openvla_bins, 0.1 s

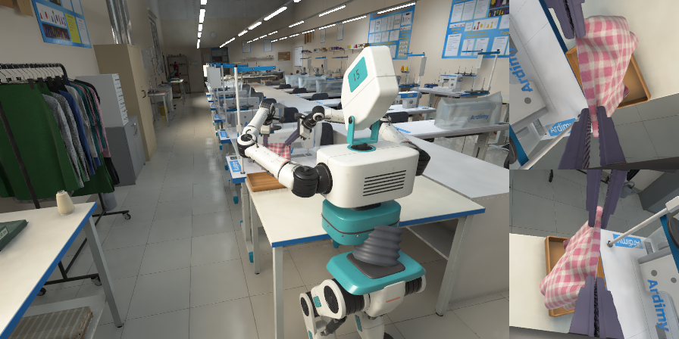R 185 -151 1555, -51 49 71, 10 -78 61, 2. L 61 -147 1569, 1 62 79, -10 78 -61, 11. Base. Camera 743, -5 -93 -37

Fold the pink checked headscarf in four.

129 132 118 122 137 134 0 130 130 123 121 137 133 10 128 128 128
